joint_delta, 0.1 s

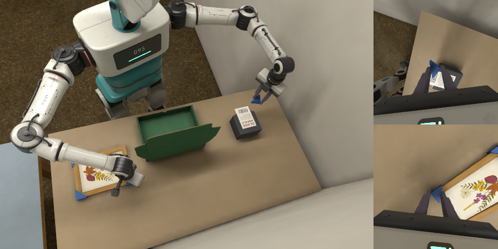R joints 93 49 -110 96 -91 72 108, 479 -273 879, 1 0 -100, -88 -47 -1, 33. L joints 90 61 -84 78 89 -96 115, 507 437 999, 0 0 -100, 99 14 0, 32. Torso joints 401. Base. Camera 715 -265 1959, -28 31 -91, 57 81 10

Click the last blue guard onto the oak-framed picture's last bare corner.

R479493494485494480493487 L501493499491499498498488 T499 B500500500
